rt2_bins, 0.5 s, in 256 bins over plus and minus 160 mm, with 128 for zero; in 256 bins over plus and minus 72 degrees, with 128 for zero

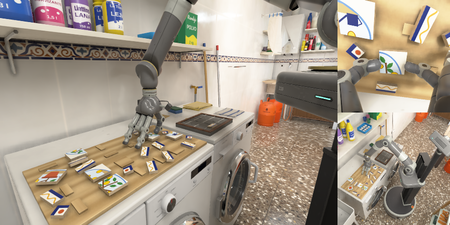R 536 -290 31, 0 1 -100, 51 86 1, 46, tips 0 -38 161, 30 115 165, 0 31 160, -30 119 162. Base. Camera 425 402 324, 5 -96 -27, -100 -4 -1

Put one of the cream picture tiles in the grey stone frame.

0 128 128 142 128 128 128 203 128 129 126 128 121 133 128 128 128 128 118 134 128 128 128
